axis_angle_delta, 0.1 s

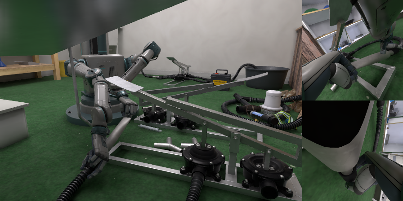R 754 -324 44, 1 -70 -72, 91 30 -28, 33, tips 11 19 123, 26 64 123, 7 70 127, -8 29 64, -17 31 57. L 570 -75 140, 40 -20 -90, -91 -17 -37, 0, tips 13 -39 121, 21 -47 118, 6 -49 122, -8 -30 70, -17 -31 62. Camera 1438 -479 495, -82 51 -26, 53 85 0

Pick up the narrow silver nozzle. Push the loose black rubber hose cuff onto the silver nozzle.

right position: -0.2 1.3 0.3; rotation: 0.45 0.23 -0.86 0.9; gripper: 1.8; thumb: 1.0 5.0 -2.4; index: -0.7 -2.9 -1.1; middle: -0.2 -3.6 -1.7; ring: 0.0 0.0 -0.1; little: 0.0 0.0 0.1
left position: 0.2 -0.7 -0.3; rotation: 0.68 0.26 -0.69 0.8; gripper: 0.0; thumb: 0.1 -0.4 -0.1; index: 0.3 -1.4 0.4; middle: 0.0 0.0 0.0; ring: 0.0 0.0 -0.2; little: 0.1 0.0 0.1
